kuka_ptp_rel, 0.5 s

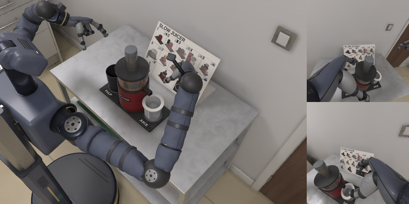R joints 103 86 -65 100 118 -78 35, 453 -366 422, 0 65 -76, 100 0 0, 69, tips 15 5 124, 24 89 125, 6 89 125, -10 40 66, -21 39 60. L joints 95 32 -46 125 82 -92 104, 392 -5 437, -5 -65 -76, -100 5 3, 96, tips 15 12 123, 24 -105 124, 6 -107 125, -10 -40 66, -22 -39 59. Torso joints 636. Base. Camera -186 -764 1245, 47 36 -80, 62 -79 1

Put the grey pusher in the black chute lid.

END
